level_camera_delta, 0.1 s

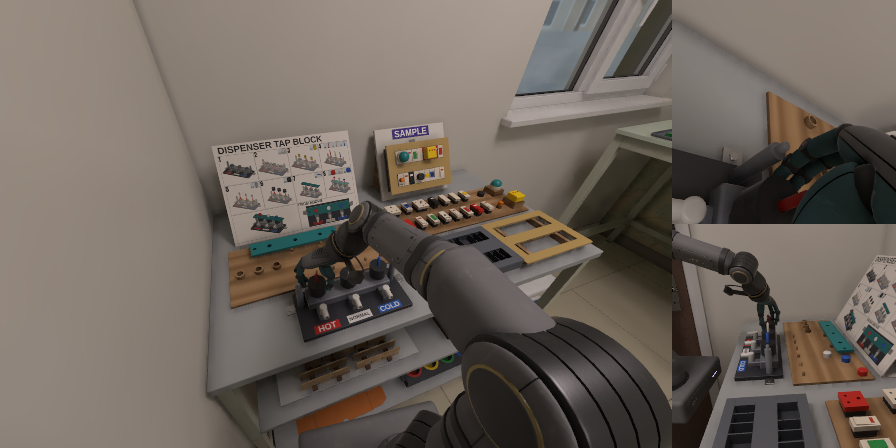R -45 464 371, 0 100 1, -97 0 24, 44, tips 12 11 105, 18 67 105, 3 67 105. Camera 537, 0 62 79, 100 0 0

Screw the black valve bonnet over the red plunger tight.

R500501500500499499501t500501500i500500500m500500500
